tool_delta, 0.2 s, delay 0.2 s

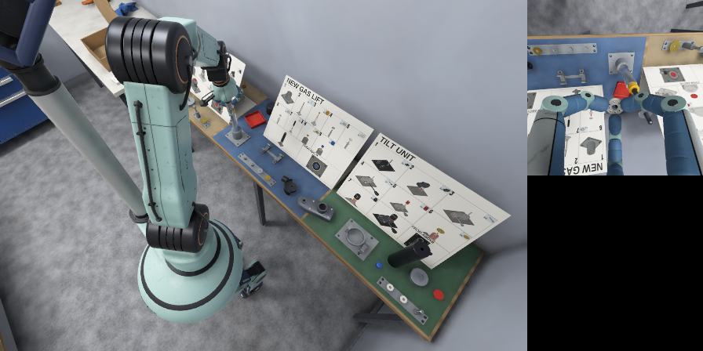R -156 672 684, 3 98 19, -22 -18 96, 18, tips 0 -18 132, 15 8 132, -15 8 133. Base. Camera 936, -4 87 49, 100 4 0

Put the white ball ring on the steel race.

R493568477520509500485t500503499i496498498m504497498 B500500500
